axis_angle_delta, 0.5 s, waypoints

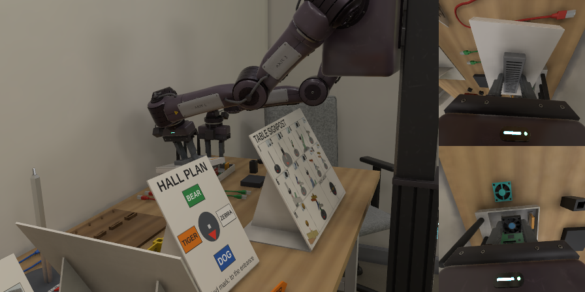R 587 -143 54, -1 0 -100, -100 -8 1, 39. L 562 71 112, -18 -31 -93, 98 -16 -14, 35. Base. Camera -179 1246 484, 46 -86 -24, -88 -47 -3

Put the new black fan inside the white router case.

right position: 0.5 0.5 -0.9; rotation: 0.58 -0.82 -0.01 0.2; gripper: 0.0
left position: 0.0 -0.1 0.0; gripper: 0.0
base: 0.0 0.0 0.0
